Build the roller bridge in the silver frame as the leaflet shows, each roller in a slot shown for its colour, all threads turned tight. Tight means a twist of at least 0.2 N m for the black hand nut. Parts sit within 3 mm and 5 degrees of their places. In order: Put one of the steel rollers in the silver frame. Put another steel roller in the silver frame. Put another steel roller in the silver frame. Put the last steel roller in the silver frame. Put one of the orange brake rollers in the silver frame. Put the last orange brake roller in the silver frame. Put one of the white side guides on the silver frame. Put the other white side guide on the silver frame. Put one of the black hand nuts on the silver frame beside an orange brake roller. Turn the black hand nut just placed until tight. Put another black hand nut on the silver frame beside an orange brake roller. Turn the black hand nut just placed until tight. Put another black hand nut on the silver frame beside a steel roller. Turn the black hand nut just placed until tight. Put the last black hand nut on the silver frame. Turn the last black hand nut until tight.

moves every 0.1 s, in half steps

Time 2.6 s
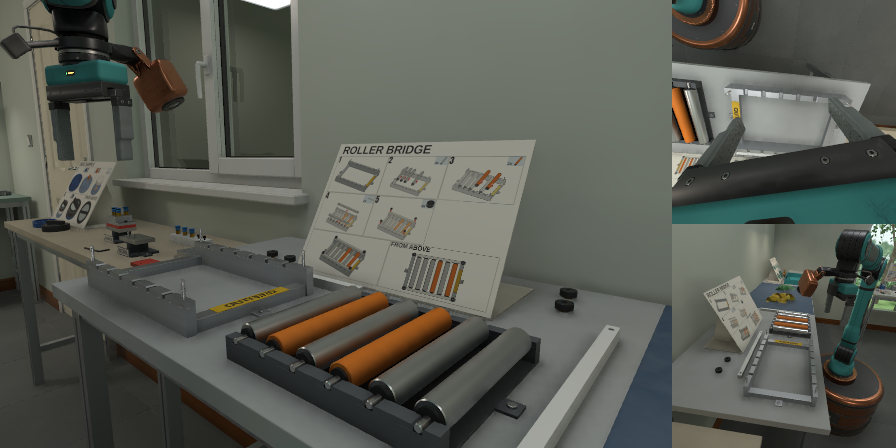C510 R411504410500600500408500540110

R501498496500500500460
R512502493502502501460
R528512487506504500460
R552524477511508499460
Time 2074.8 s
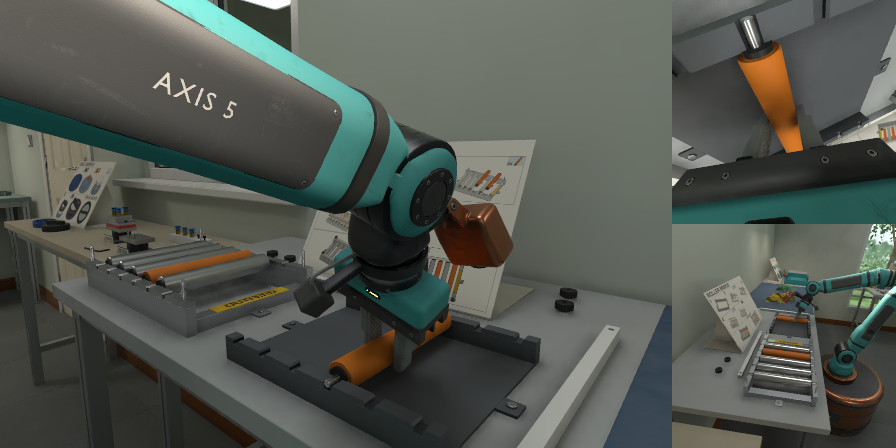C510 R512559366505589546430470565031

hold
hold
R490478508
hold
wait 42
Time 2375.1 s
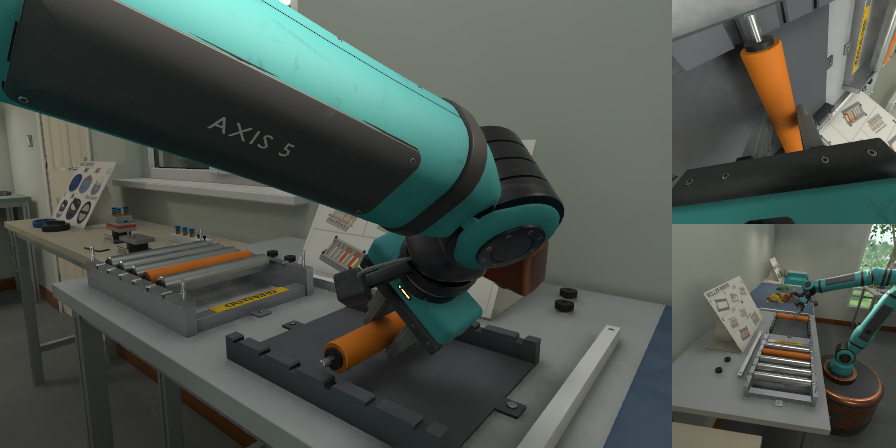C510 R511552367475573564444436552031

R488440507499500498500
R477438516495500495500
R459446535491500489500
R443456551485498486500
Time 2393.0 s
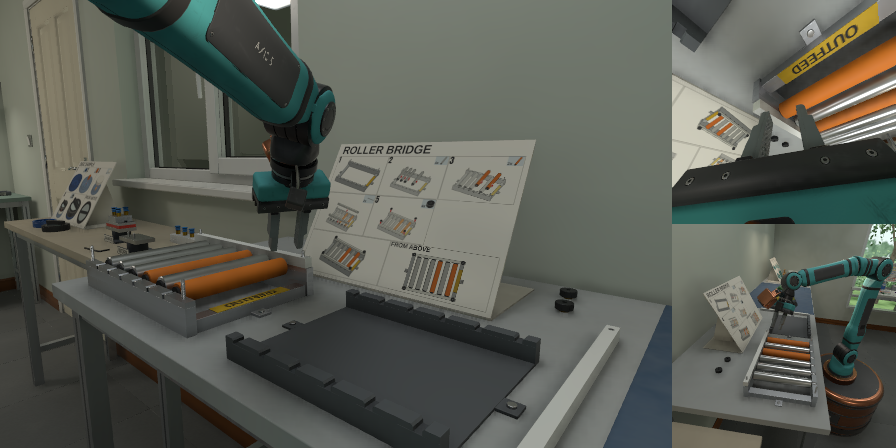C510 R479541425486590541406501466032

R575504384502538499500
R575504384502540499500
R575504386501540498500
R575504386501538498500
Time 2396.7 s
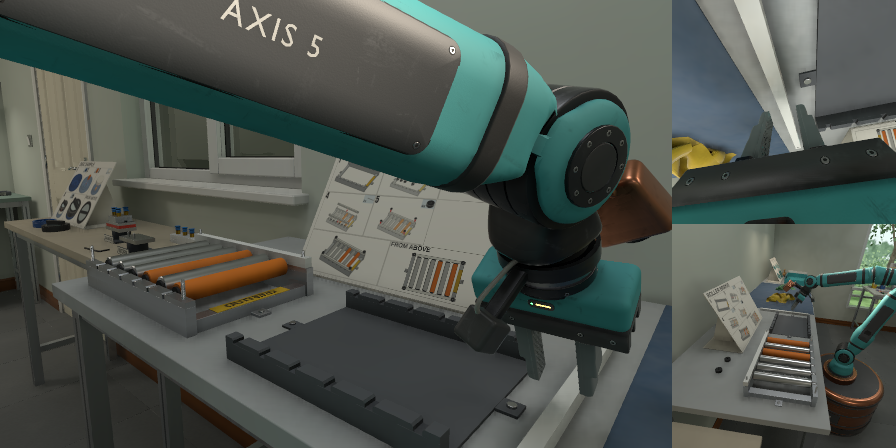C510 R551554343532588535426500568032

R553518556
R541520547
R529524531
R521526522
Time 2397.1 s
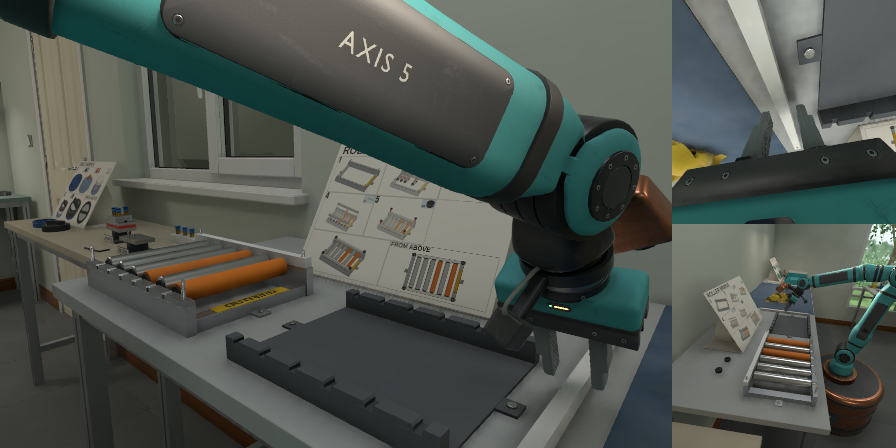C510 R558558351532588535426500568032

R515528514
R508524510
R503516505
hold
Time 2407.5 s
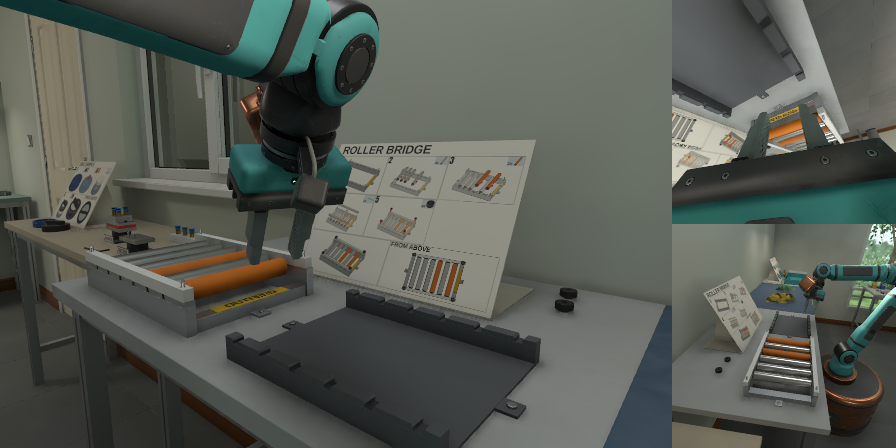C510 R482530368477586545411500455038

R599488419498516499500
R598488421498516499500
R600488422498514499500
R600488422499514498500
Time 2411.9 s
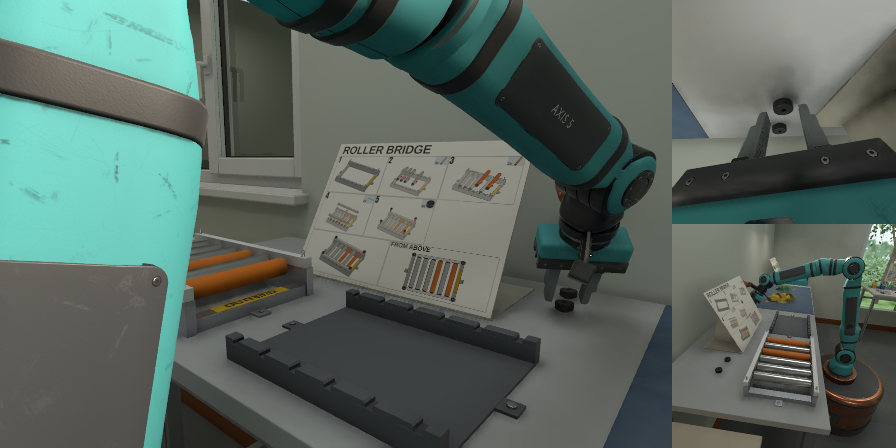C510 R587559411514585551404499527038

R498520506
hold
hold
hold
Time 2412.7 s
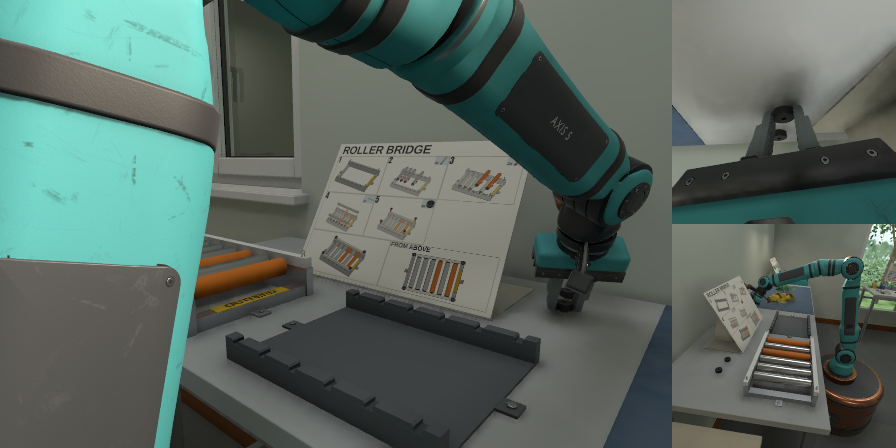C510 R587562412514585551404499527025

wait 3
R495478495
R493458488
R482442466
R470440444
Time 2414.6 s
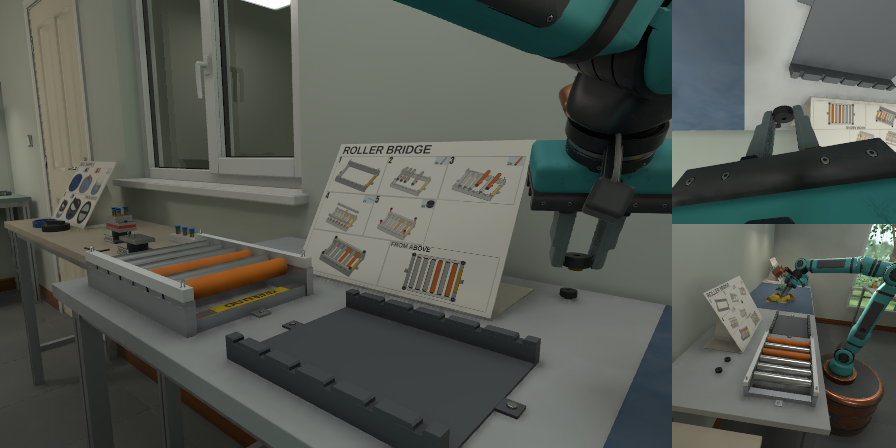C510 R558529356514585551404500527025

R429446396498498499500
R417448403
R402452419498494501500
R388460440499494502500
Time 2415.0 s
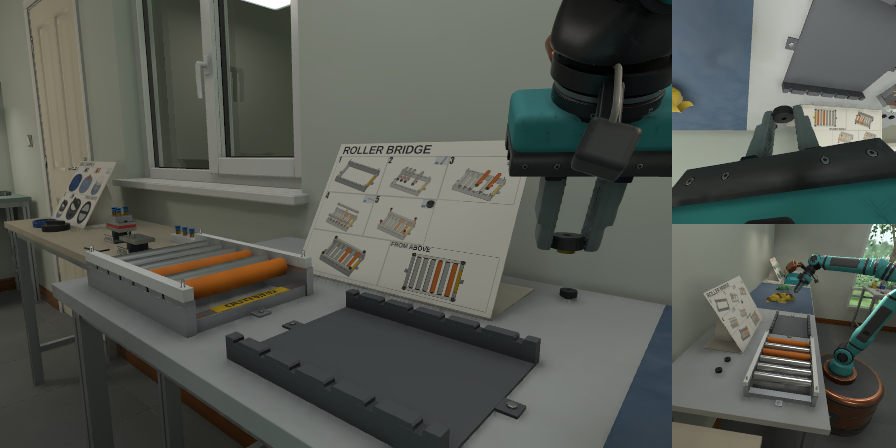C510 R545520339514585551403500526025

R375470472499490502500
R369482500500490500500
R372494527500488500500
R380502546500488500500
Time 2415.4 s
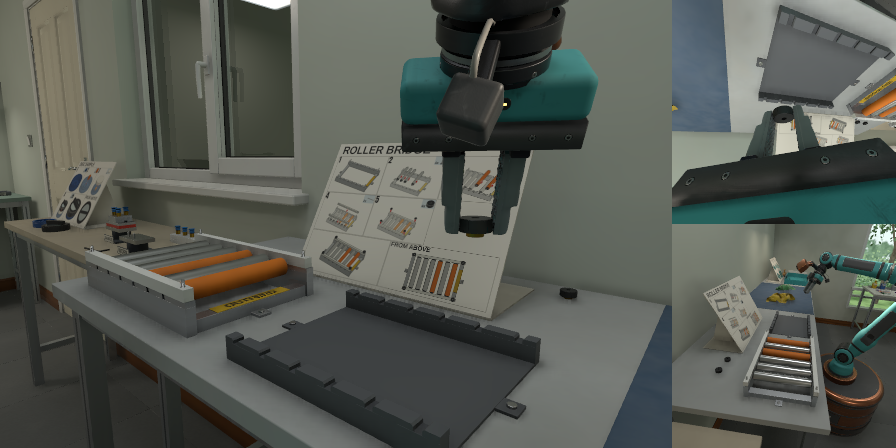C510 R523517337511585551402501520025

R393510558501488502500
R402512562501490502500
R412514565501490502500
R416514566502490501500
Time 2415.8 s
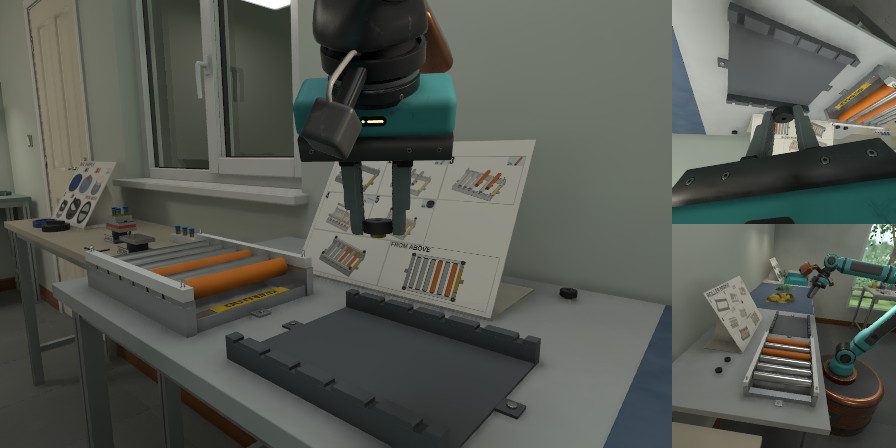C510 R506519347508586551401500515025

R418514567502490501500
R418514567502490501500
R418514567501490502500
R418514567501490502500
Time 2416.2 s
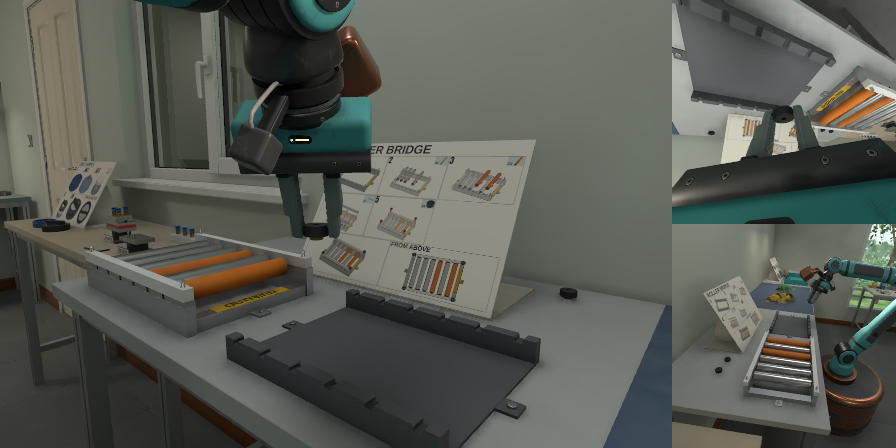C510 R491521358506586552400501509025

R415514568501490502500
R415516570502490501500
R412516573502490501500
R407518576501490502500
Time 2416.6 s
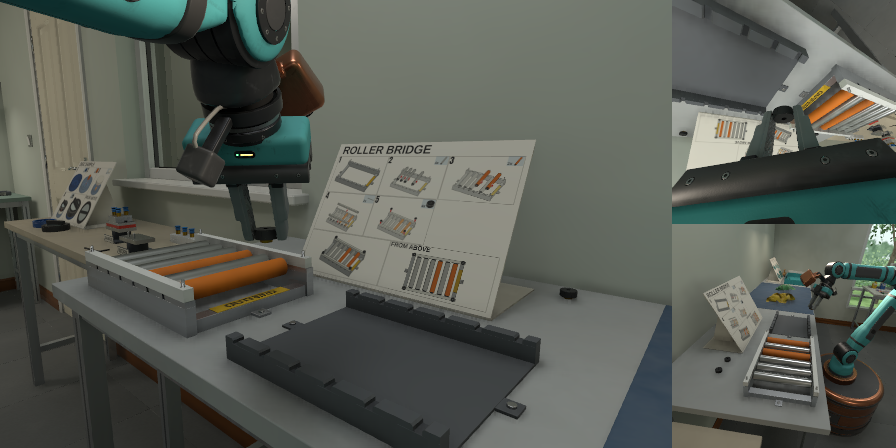C510 R477524370503585552400501504025

R402518579501488502500
R396518584501488502500
R394518585501488502500
R394520583501488502500
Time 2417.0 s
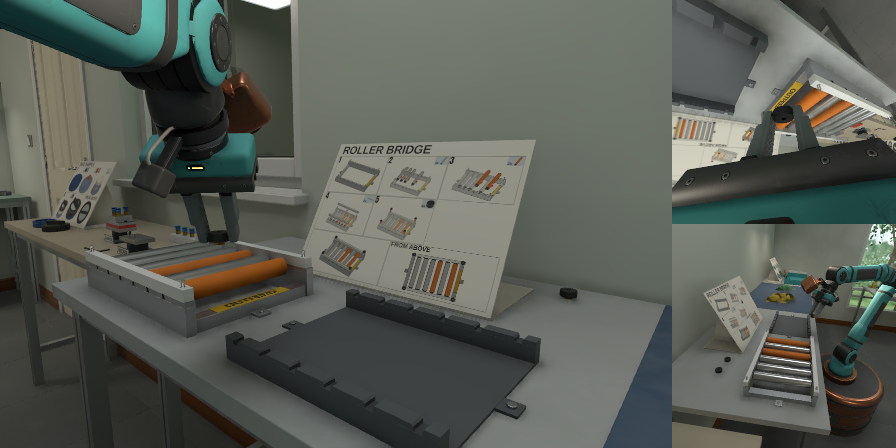C510 R460528383499585552400501497025

R407526574501490502500
R426536557502492501500
R450542538502494501500
R471544521
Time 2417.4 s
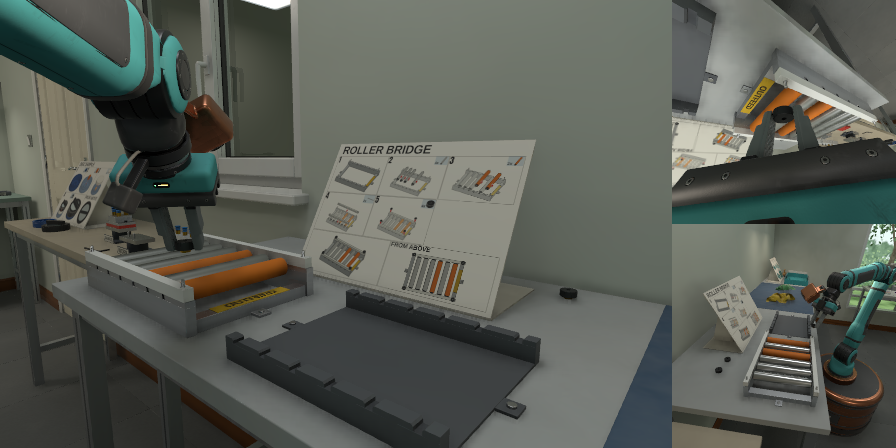C510 R447533394497585552400501493025

R487536509499498502500
R495520503
hold
hold
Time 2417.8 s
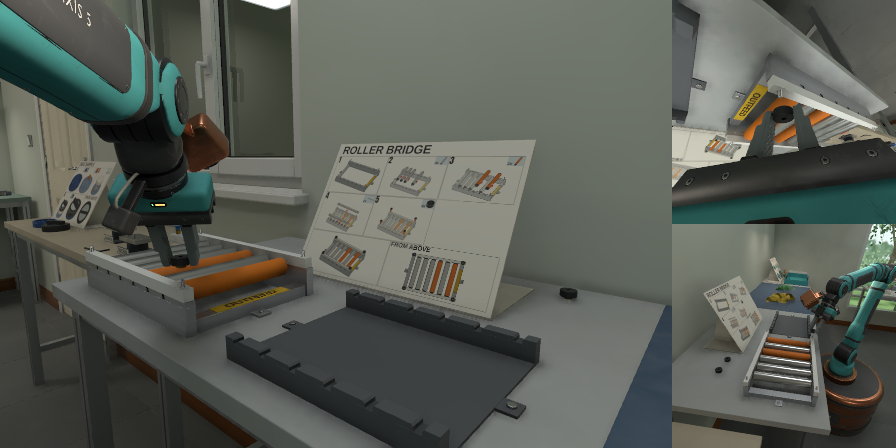C510 R445538395495585552400500492025

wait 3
R501498498
hold
hold
R501502496
R501506496
R499510496
R499510496
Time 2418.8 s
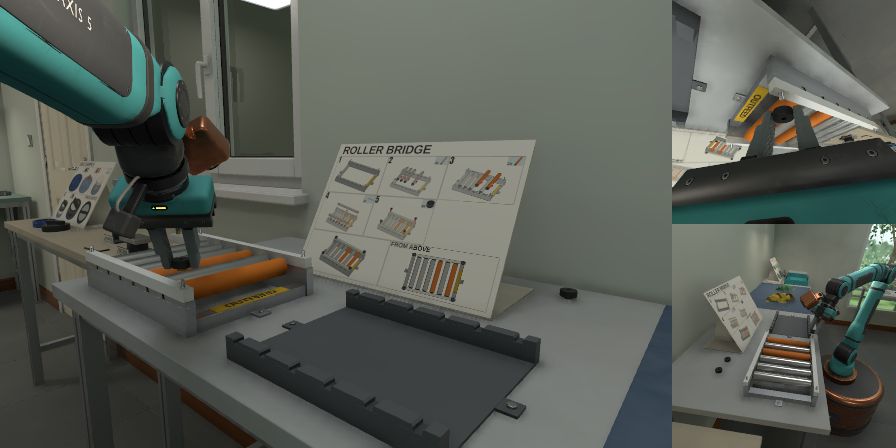C510 R445539395495585552400500492025

R499510496
R501510498
R501510498
R501510498
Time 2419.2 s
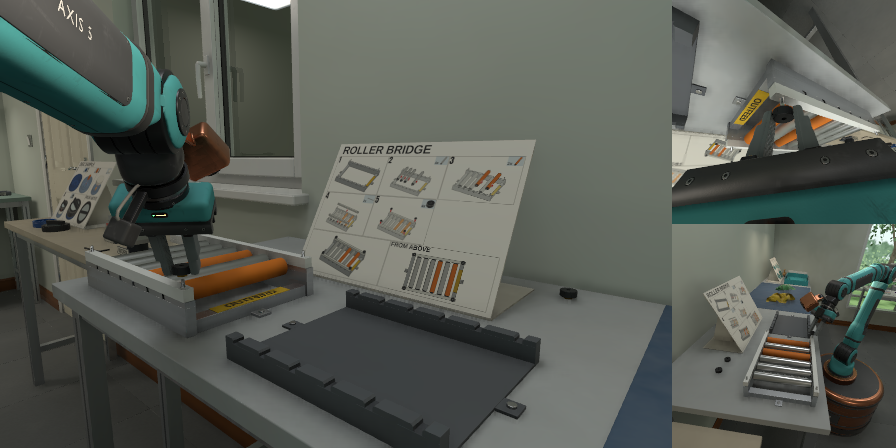C510 R445541395495585552400500492025

R499510498
R499510498
R498510499
R499512498
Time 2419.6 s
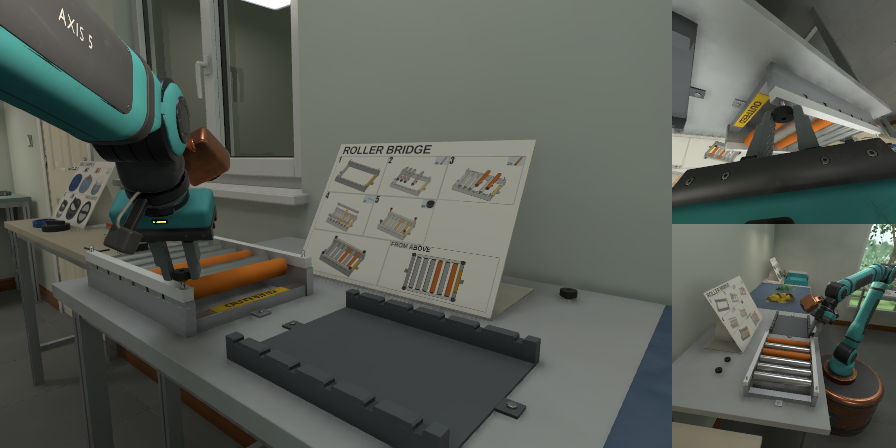C510 R445543395495585552400500492025

R499510498
hold
hold
R499498498500500500500
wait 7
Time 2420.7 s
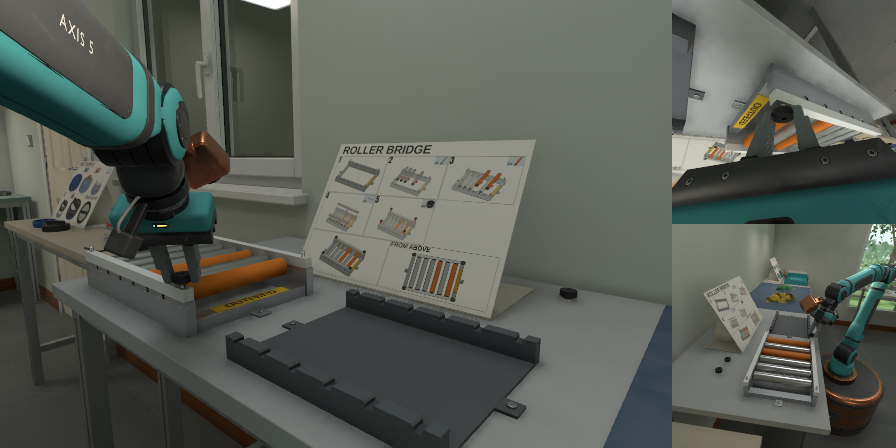C510 R445544395495585553400500492025

R499498498500500500510
R499498498500500500508
hold
R499500498490496499500
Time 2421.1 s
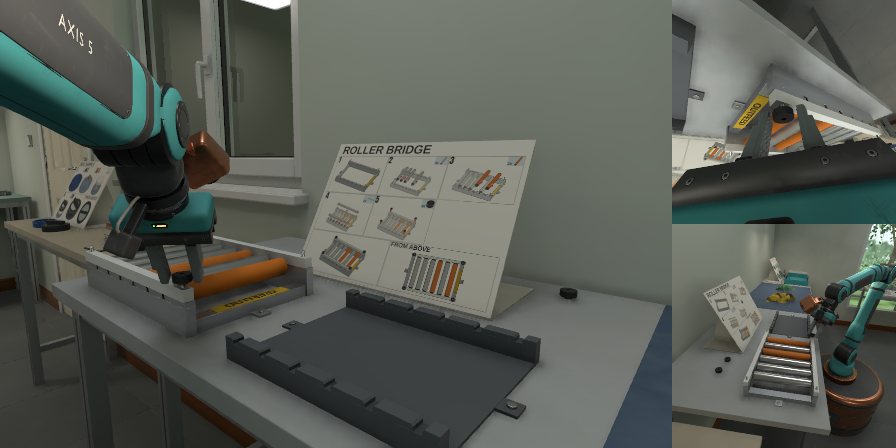C510 R445544395495585553400500492033

R499504498476488498500
R499506498462482494500
R499506498457478492500
R499502496455478492500
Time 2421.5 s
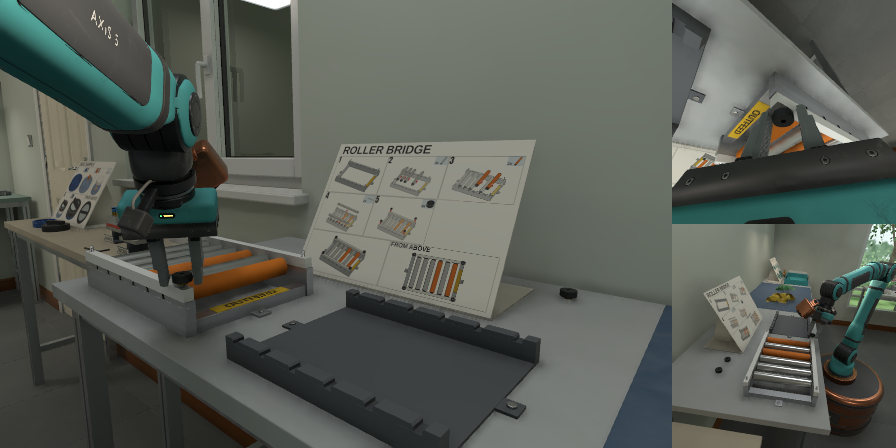C510 R445545394494594533402500481033

R501500496453478489500
R501500496453478489500
R501500496454478487500
R502498494463484490500
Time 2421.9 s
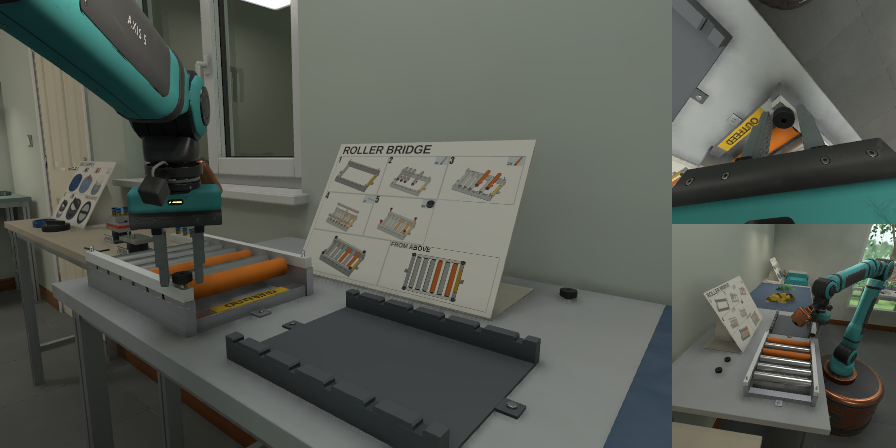C510 R445545394498600506405500469033

R501498496479490492467
hold
R499498496498500499500
hold
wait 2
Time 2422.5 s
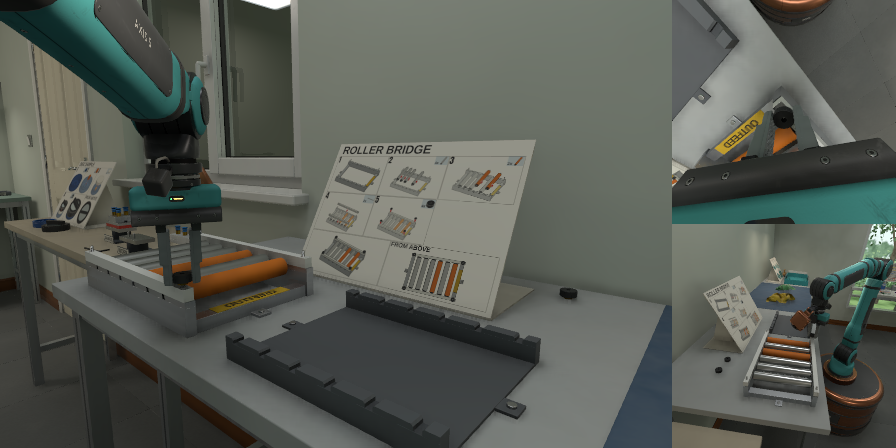C510 R445545394500600500406500466024

R501498496500544500500
R501498496500588500500
R501498496500622500500
R499498496500630500500
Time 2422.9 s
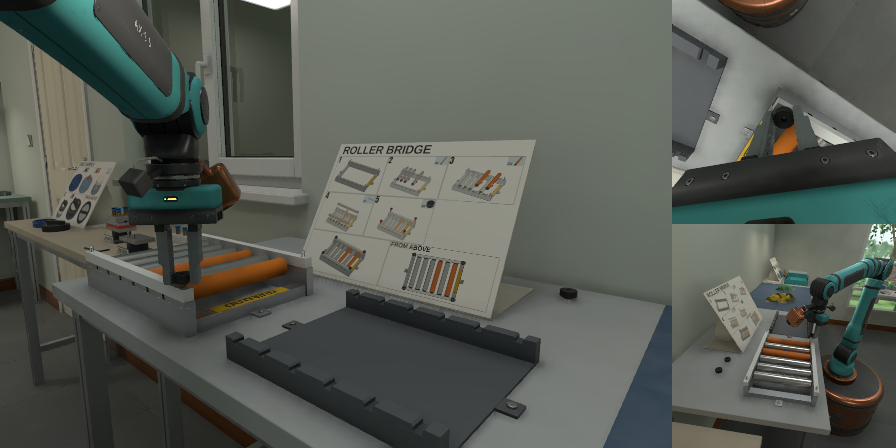C510 R445545394500600501400500505024

R499498496499630502500
R499498498499632502500
R499498498499632502500
R499498498500632500500
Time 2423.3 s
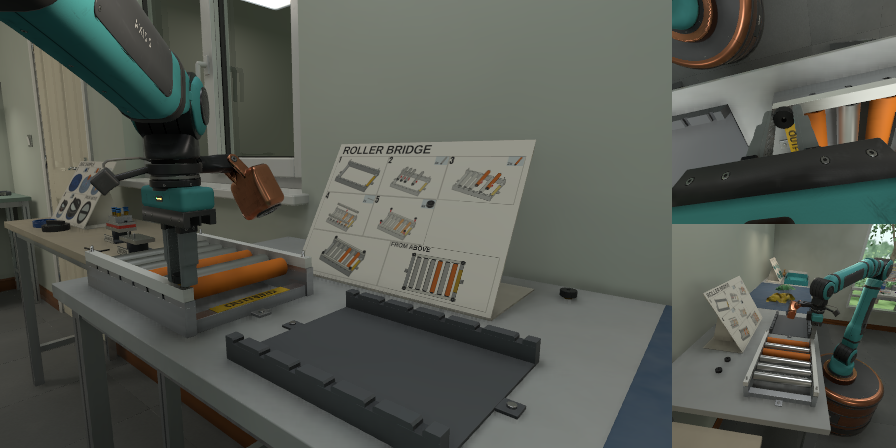C510 R445545394500600500433500574024

R499498498500632500500
R499498498500632500500
R499498498499632502500
R499498498499630502500
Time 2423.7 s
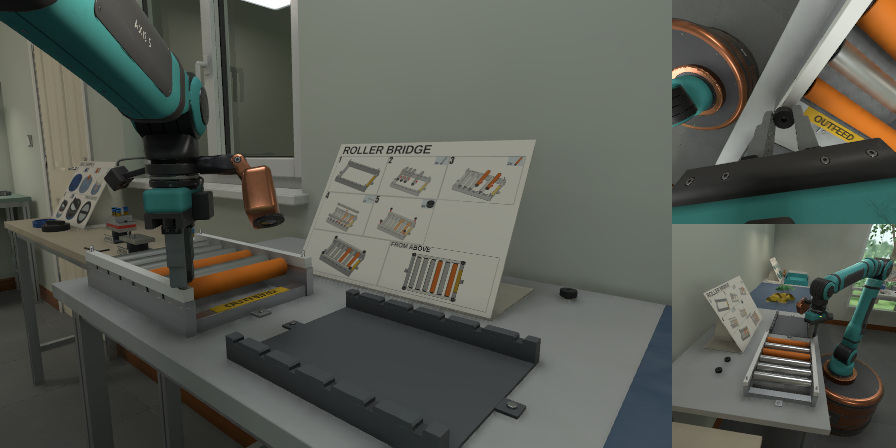C510 R445545394500600500506500600024

R499498498499630502500
R499498498500630500500
R499498498500630500500
R499498498500624500500
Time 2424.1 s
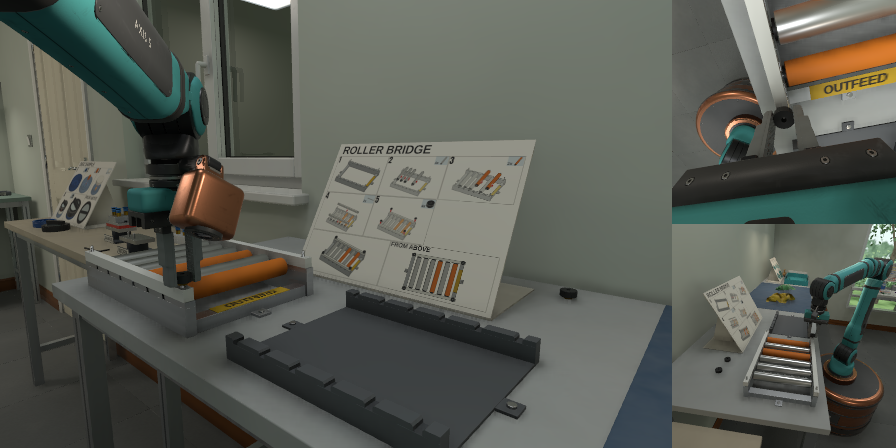C510 R445545394500600500574500567024

R499498498502588501500
hold
hold
R501498498500502500500
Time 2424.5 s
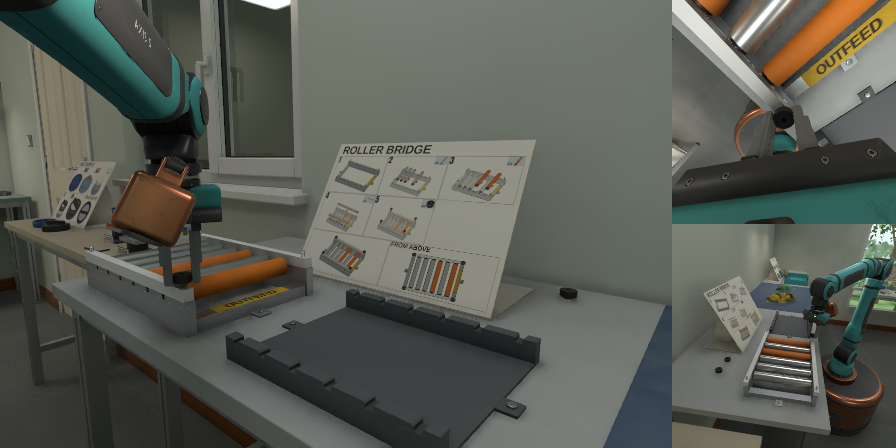C510 R445545394500600500594500534024

hold
hold
R499498498500500500510
R499498498500500500509
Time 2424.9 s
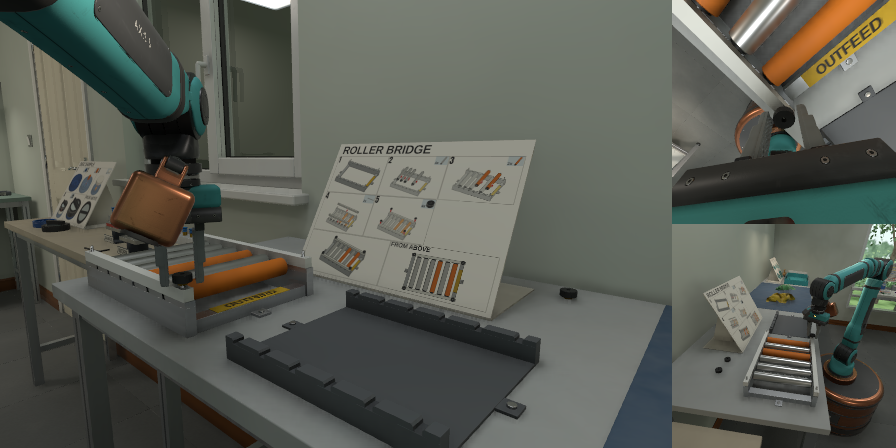C510 R445545394500600500594500533034

hold
R501498498
R501498498500492500500
R501498498500454500500
R501498498500412500500
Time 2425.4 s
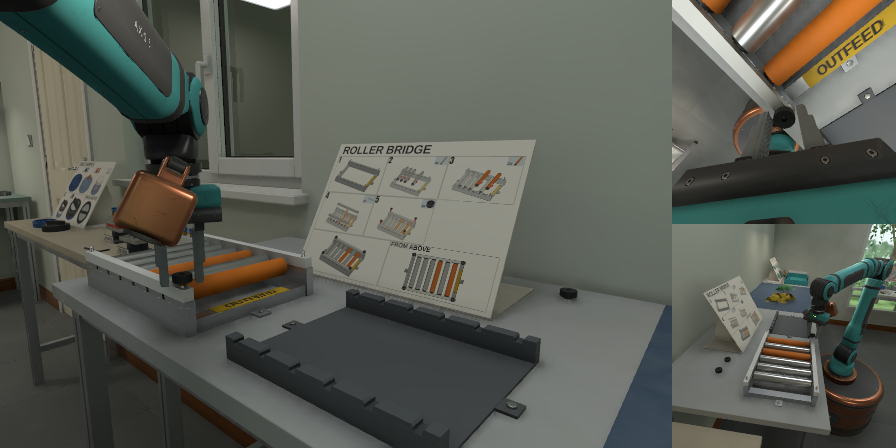C510 R445545394500600500592500540033

R501498498500380500500
R501498498500368500500
R501498498500366500500
R501498498500366500500
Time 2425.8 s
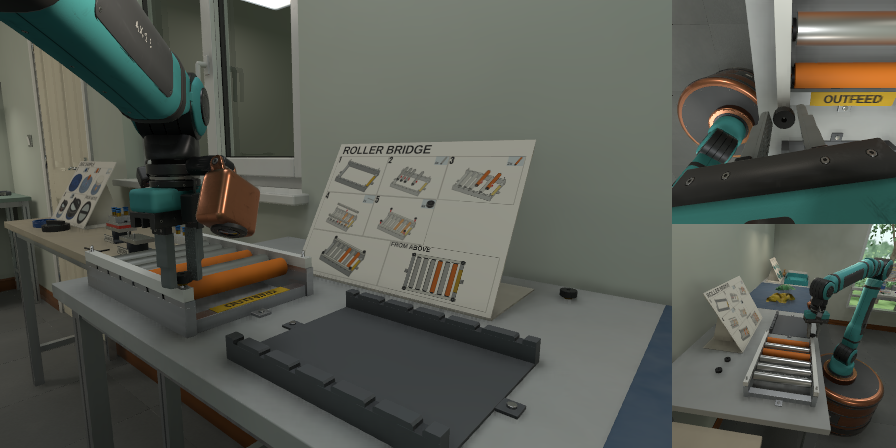C510 R445545394500600500540500591033

R499498498500366500500
R499498498502366501500
R499498498502366501500
R501498498502366501500
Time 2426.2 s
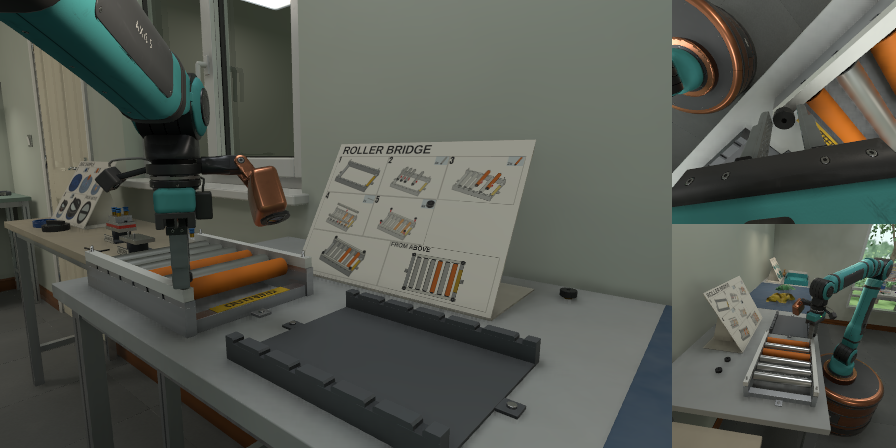C510 R445546394500600500462500592033

R501498498500366500500
R501498498500366500500
R501498498502366501500
R501498498502366501500
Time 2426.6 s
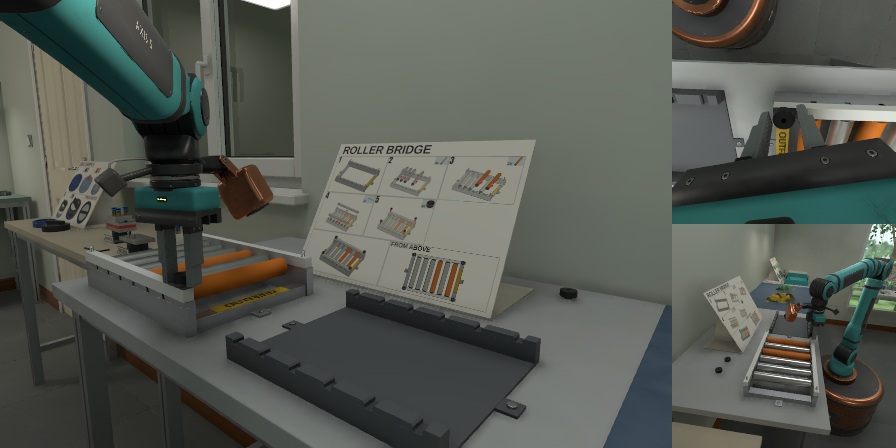C510 R445546394500600499407500537033

R501498498502366501500
R501498498500366500500
R501498498500366500500
R501498498500366500500
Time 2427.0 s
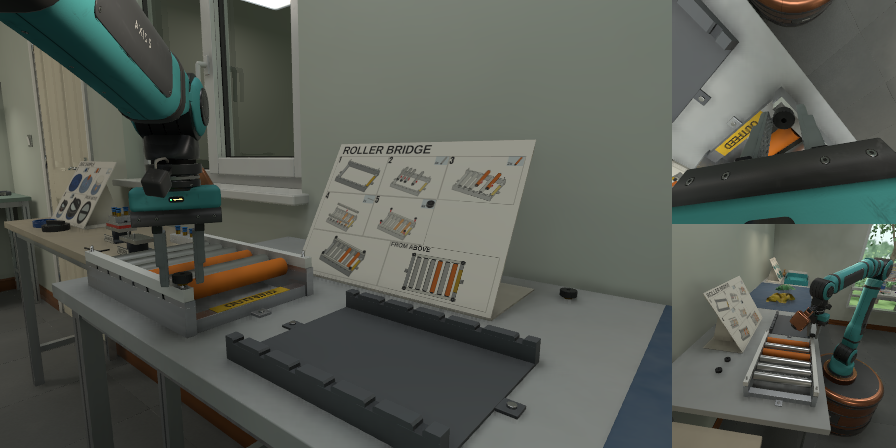C510 R445546394500600500409500458033

R501498498500366500500
R501498498500366500500
R499498498499366502500
R499498498499366502500
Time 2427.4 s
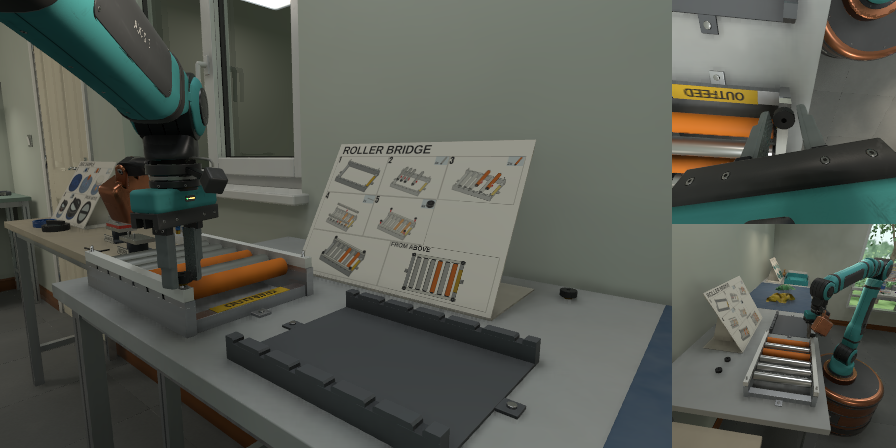C510 R445546394501600500467500405033

R501498498500366500500
R501498498500366500500
R501498498500366500500
R501498498498366499500
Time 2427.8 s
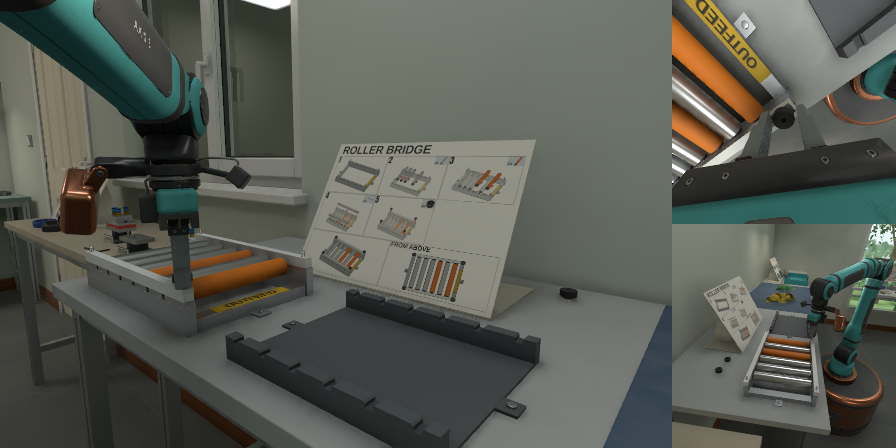C510 R445546394500600501546501411033

R501498498500366500500
R501498498500366500500
R501498498500386500500
R501498498501428498500
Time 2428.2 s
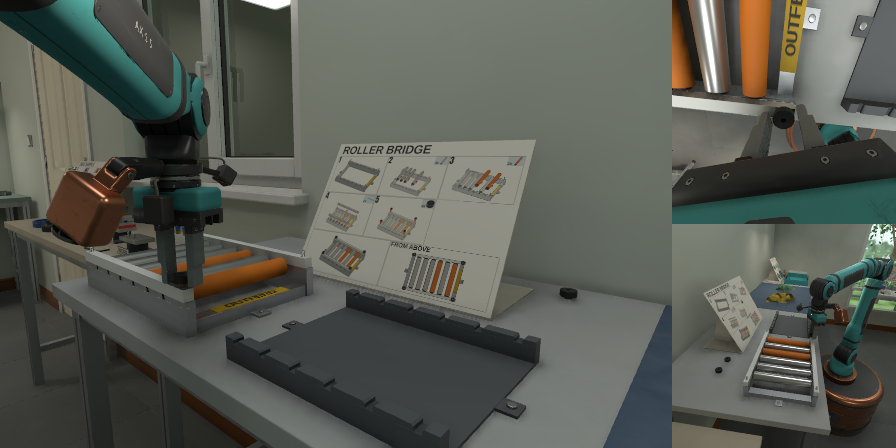C510 R445546394499600501595501469033

R499498498499470498467
hold
R499498498500500500500
hold
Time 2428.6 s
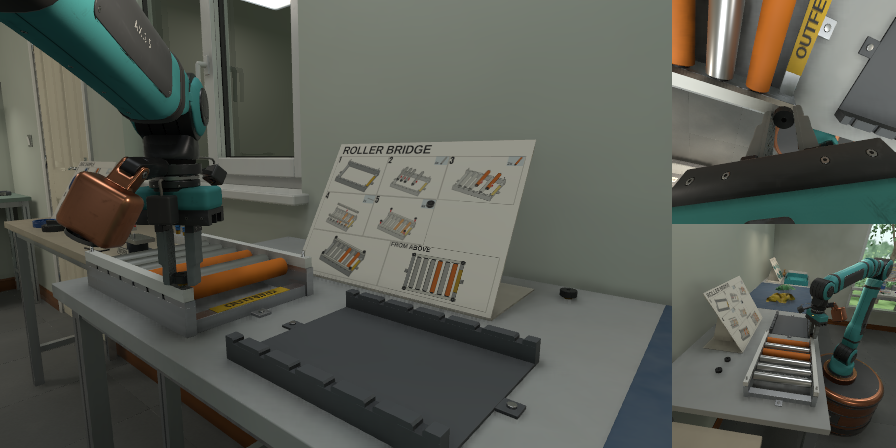C510 R445546394500600500598500483025

hold
hold
R501498498500544500500
R501498498500590500500
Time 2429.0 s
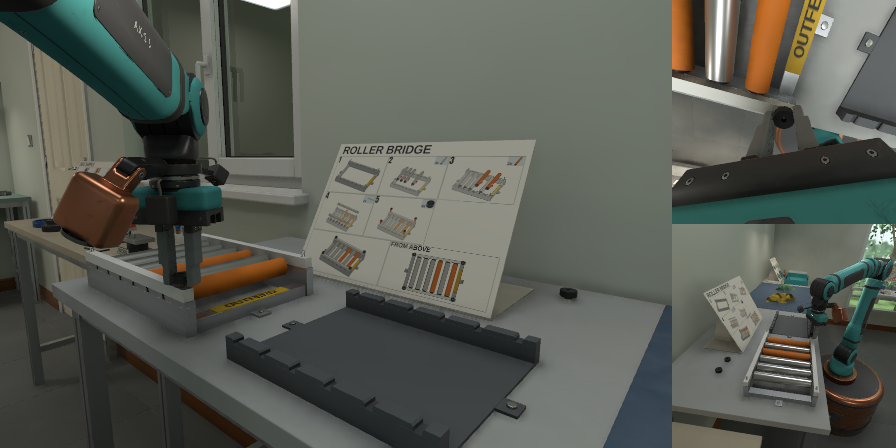C510 R445546394500600500596500471024

R501498498500624500500
R501498498500632500500
R501498498500634500500
R501498498502634501500
